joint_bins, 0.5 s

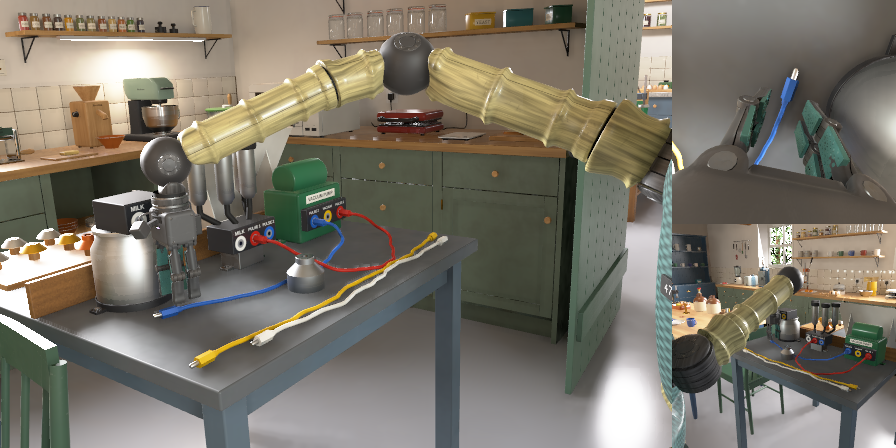R joints 117 27 40 67 -52 -69 -17, 941 -292 52, 1 0 -100, 63 -77 0, 44. Torso joints 535. Camera 626 769 433, 2 -97 -25, -100 -1 -4

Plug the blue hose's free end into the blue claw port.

123 129 130 128 124 131 132 67 128
